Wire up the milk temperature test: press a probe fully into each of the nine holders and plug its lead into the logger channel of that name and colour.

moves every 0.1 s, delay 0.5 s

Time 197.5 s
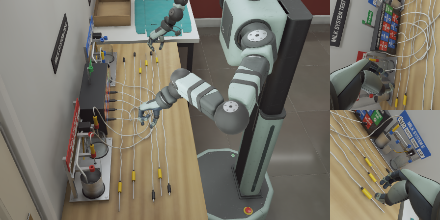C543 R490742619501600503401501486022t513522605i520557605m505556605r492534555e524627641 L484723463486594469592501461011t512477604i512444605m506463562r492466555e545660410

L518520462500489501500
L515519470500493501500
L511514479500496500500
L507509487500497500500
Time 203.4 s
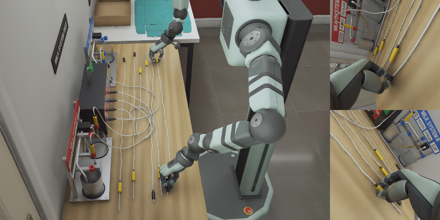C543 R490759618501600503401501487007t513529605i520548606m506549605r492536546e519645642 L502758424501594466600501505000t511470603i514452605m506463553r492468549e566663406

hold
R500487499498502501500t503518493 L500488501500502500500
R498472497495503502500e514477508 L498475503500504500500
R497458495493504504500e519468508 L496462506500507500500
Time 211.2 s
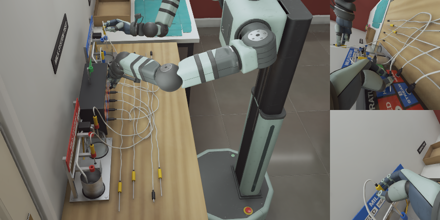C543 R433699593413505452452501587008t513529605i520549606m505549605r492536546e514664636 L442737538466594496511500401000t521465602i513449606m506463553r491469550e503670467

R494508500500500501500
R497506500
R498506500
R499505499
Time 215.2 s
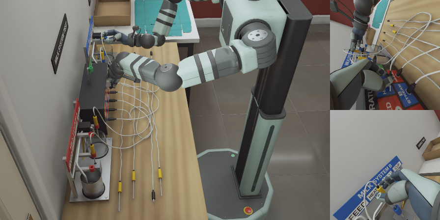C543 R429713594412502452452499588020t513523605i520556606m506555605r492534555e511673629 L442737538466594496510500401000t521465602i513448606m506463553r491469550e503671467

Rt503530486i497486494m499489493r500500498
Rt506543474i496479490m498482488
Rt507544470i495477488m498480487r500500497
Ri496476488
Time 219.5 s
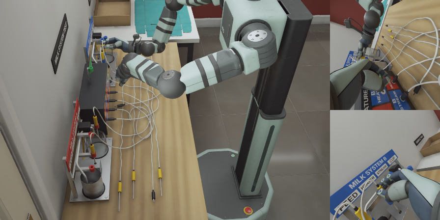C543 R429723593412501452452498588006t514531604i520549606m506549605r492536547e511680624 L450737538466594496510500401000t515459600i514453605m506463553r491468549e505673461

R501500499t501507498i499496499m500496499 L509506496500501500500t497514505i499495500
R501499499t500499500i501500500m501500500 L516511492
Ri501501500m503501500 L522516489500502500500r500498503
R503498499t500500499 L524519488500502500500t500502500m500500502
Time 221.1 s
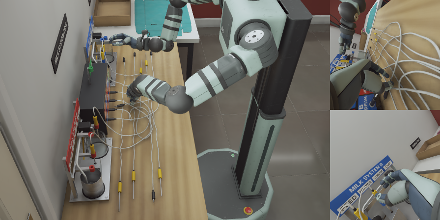C543 R439720597412501452452499588022t512522604i520557605m505557605r492533553e516680631 L462757533466594497507499400005t513473604i513448605m506463562r492466555e511684455

Lt500498500i500503500
Lt500496500i501505500
Lt500496500i501505500
Lt500496500i501506500
Lt500496500i501505500
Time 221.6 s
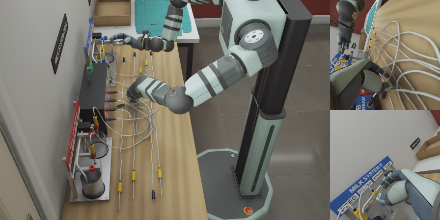C543 R439720597412501452452499588021t512522604i520556605m505556605r492534555e517680631 L462758533466594497507499400005t513473604i513448605m506463562r492466555e511684455

Lt500496500i501506499
Lt500495500i501506498
Lt500494500i501506498
Lt499494500
Li500503499
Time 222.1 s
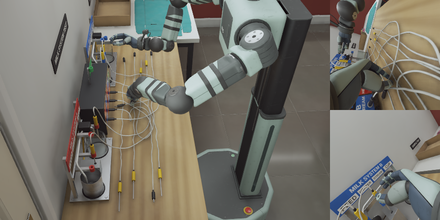C543 R439720597412501452452499588021t512522604i520556605m505556605r492534555e517680631 L462758533466594497507499400000t513469604i514453606m506463562r492466555e511684455

Lt500492497i500508497
Lt501485494i502516494m500500497r500500497
Lt502482493i504519492
L501500500
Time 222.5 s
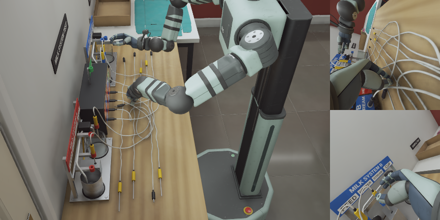C543 R439720597412501452452499588021t512522604i520556605m505556605r492534555e517680631 L462758533466594497507499400000t513467605i514455606m506463562r492466555e511684455

Li502517493m500500497r500500498
Lr500500498
Lm500500497r500500498
Lm500500497r500500498
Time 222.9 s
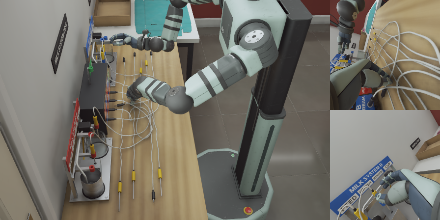C543 R439720597412501452452499588021t512522604i520556605m505556605r492534555e517680631 L462758533466594497507499400000t513464605i514456606m506463562r492466555e511684455

Lr500500498
L503498500m500500498r500500498
L505498501m500500498r500499498
L507496502m500499498
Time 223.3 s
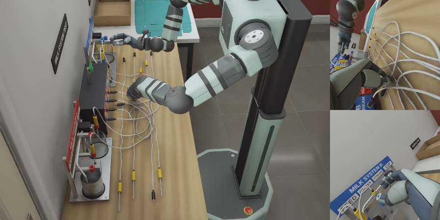C543 R439720597412501452452499588021t512522604i520556605m505556605r492534555e517680631 L462758533466594497507499400000t513465605i515457606m506463558r492466552e511684455

L510494503
L514491504r499499499
L517489505
L518485506
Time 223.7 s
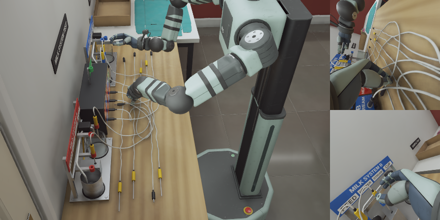C543 R439720597412501452452499588021t512522604i520556605m505556605r492534555e517680631 L462758533466594497507500400000t513465605i515457606m506463555r492466549e511684455

L518480506e501497494
L516476504
L514472503
L512469502
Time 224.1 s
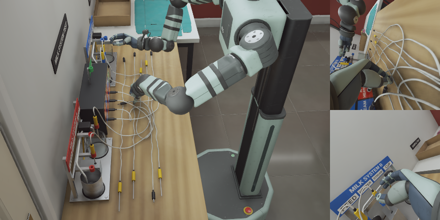C543 R439720597412501452452499588021t512522604i520556605m505556605r492534555e517680631 L466756535466594497507500400000t513465605i515457606m506462553r492465548e511684454

L510467501
L508468500e496487496
L507472499
L505480498
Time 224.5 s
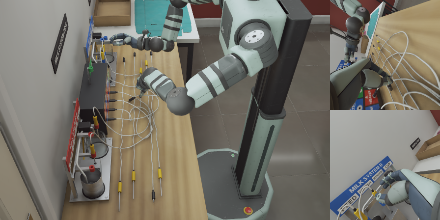C543 R439720597412501452452499588021t512522604i520556605m505556605r492534555e517680631 L473748537466594497507500400000t513465605i515457606m506462553r491464547e512682451

L503490499
hold
hold
hold
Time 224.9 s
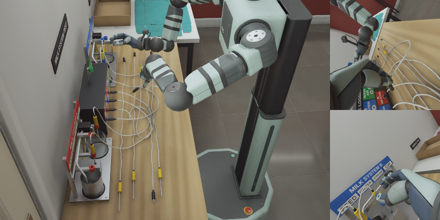C543 R439720597412501452452499588021t512522604i520556605m505556605r492534555e517680631 L477734538466594497507500400000t513465605i515457606m506462553r491464547e510675450

hold
hold
hold
hold
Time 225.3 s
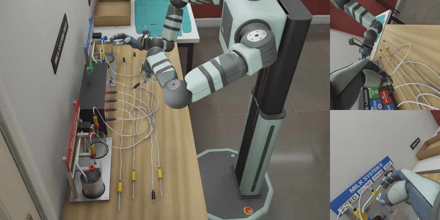C543 R439720597412501452452499588021t512522604i520556605m505556605r492534555e517680631 L478729538466594497507499400000t513465605i515457606m506462553r491464547e509673449

hold
hold
R504499500502496500500e505499506 L505492499501496500500
R506499500505491500500e512496514 L509483500501492500500
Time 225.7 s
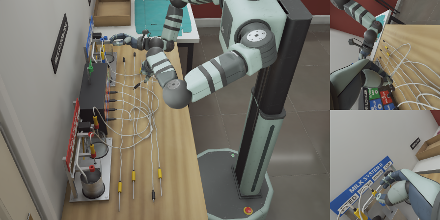C543 R439720597412501452452499588021t512522604i520556605m505556605r492534555e517680631 L478729538466594497507499400000t513465605i515457606m506462553r491464547e509673449

R508498501507487500500e516493519 L512477500500488500500
R509498501508484500500e515489519 L513475499499485500500
R509498501508483500500e512486517 L511480496498484500500
R509498500508483499500 L508486492497484500500
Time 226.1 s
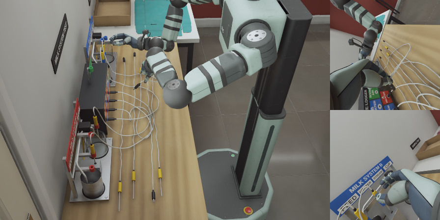C543 R439720597412501452452499588021t512522604i520556605m505556605r492534555e517680631 L478729538466594497507499400000t513465605i515457606m506462553r491464547e509673449

R508498500509483499500 L504493487497483500500
R508498500509483500500 L502497484496484501500e492481513
R509498500509483500500 L501500483495484501500e491476516
R509497500509483500500 L500500483495484501500e492472519
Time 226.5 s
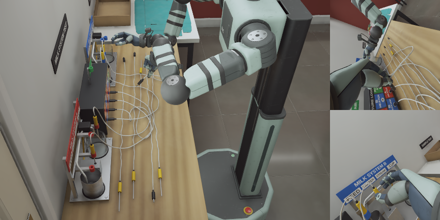C543 R442719597422506438437491577021t512522604i520556605m505556605r492534555e523677638 L482721538466594492523500403000t513465605i515457606m506462553r491464547e507669451

R508497500508483500500 L500500483496484501500e495473519
R508498500508483500500 L500500483496484501500e494471522
R508497500509483500500 L501501483496484500500e497467524
R508497499509483500500 L500501483495484500500e499467527
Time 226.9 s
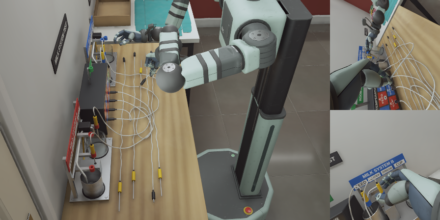C543 R446719597440515421420483557021t512522604i520556605m505556605r492534555e526670644 L484717533469593480546496411000t513465605i515457606m506462553r491464547e503661457

R508497499509483500500 L500500483495484501500e501468527
R508497499509483500500 L500500483496484501500e504471529
R508497498508483500500 L500501483496484501500e505475526
R508497498508484500500 L499501482496484501500e506481525
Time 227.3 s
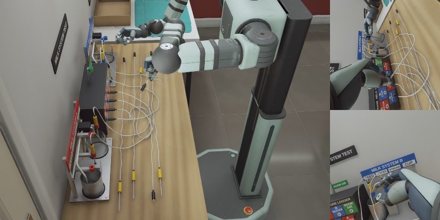C543 R450719597462525411408477533021t512522604i520556605m505556605r492534555e528665647 L483717525473591467565492425000t513465605i515457606m506462553r491464547e500649465

R508497498509484500500 L499500482495484501500e505485522
R508496497509483500500 L500500482495484501500e505488521
R508497497509483500500 L500500482496484501500e506489519
R508498497510485500500 L499500482496484501500e506492517
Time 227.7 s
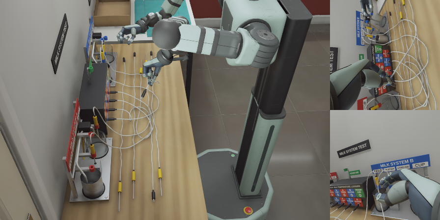C543 R453718597485537408404474505021t512522604i520556605m505556605r492534555e528660647 L483717518481588456581489443000t513465605i515457606m506462553r491464547e501635477

R509501497513490500500 L499500483495484501500e505494517
R510504496516496500500 L500500482495485501500e505495516
R509506496517502501500 L501501480496485502500e505496514
R509508497517506501500 L502503476497485502500e504496511
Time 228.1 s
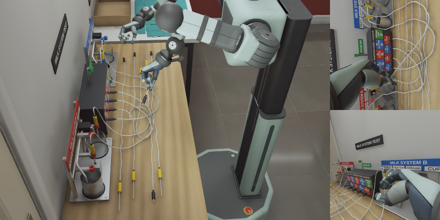C543 R457718596508548413406475478021t512522604i520556605m505556605r492534555e525656646 L483717510492584447593487465000t513465605i515457606m506462553r491464547e503628486

R509509497517508501500e503474498 L506507468500487502500e504493505
R508510496517509502500 L511511461503490503500e502494496
R508510496517509502500 L516514457505493504500
R507509496517509502500 L517515457506496504500
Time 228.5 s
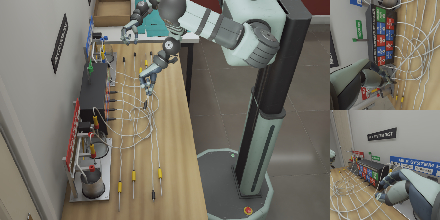C543 R461720596520563425411481460021t512522604i520556605m505556605r492534555e522648644 L482717503504580441599487489000t513465605i515457606m506462553r491464547e506624493

R507510496517508502500 L517516457506497504500e494506480
R508510497517508501500 L517516457506497505500e495507485
R508510497517509501500 L518515459506498505500e493511480
R507510497517509502500 L518515459506498504500
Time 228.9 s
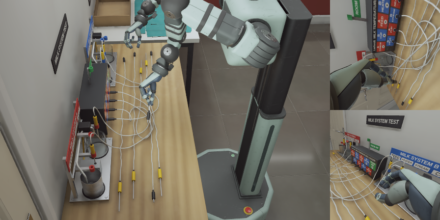C543 R464725595512581442407489466021t512522604i520556605m505556605r492534555e524636643 L485721490512581442599491508000t513465605i515457606m506462553r491464547e507621495

R506513496517509501500 L518518460507500503500
R505514495517509500500 L519521462507502503500
R503514495515508499500 L518520468507503503500
R501514497512507499500 L517518475506504502500
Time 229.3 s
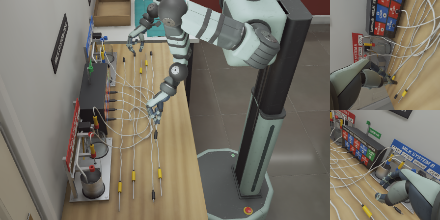C543 R467730595504593464403495475021t512522604i520556605m505556605r492534555e521628639 L491728472510586450599496513000t513465605i515457606m506462553r491464547e505624487

R501511499508505499500 L513514483505504501500
R501507499505503499500 L508508490503504501500
R502503500503502500500 L504502497
L502500501
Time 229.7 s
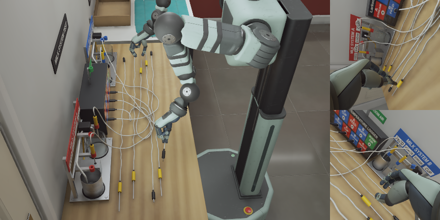C543 R469736595500599488401498488021t512522604i520556605m505556605r492534555e513625630 L499736455505591459599500513000t513465605i515457606m506462553r491464547e502632472

hold
R500500501
hold
hold
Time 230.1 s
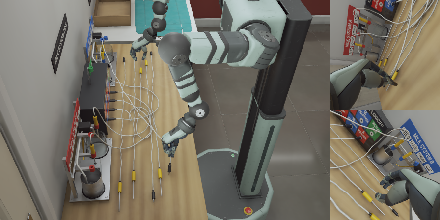C543 R470741594501600501400501495021t512522604i520556605m505556605r492534555e506627621 L504743447502594465600501507000t513465605i515457606m506462553r491464547e506633451

L502508508
L501516517
L499521523
L499522525
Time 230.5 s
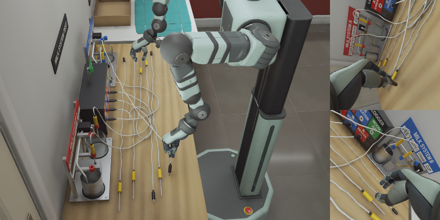C543 R470741594501600502400501496021t512522604i520556605m505556605r492534555e505627620 L505743447501594466600501507000t513465605i515457606m506462553r491464547e507633450

L501521523
L501517519
L501512513
L501508509e497509512
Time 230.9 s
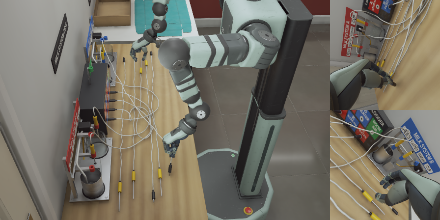C543 R470741594501600503400501496021t512522604i520556605m505556605r492534555e505627620 L505746450502594466600501506000t513465605i515457606m506462553r491464547e505640452

L501504504e498503509
hold
L502500500
hold
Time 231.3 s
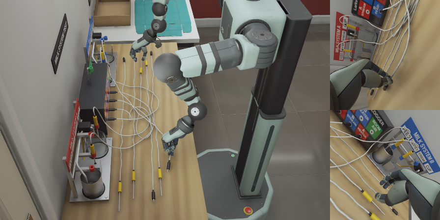C543 R469741594501600502400501496021t512522604i520556605m505556605r492534555e505627620 L504755460501594466600501506000t513465605i515457606m506462553r491464547e501657460

hold
Li502516493
Lt501489496i501510496m500500502r500501502
L501500500t500502498i499497499m500501506r501502505
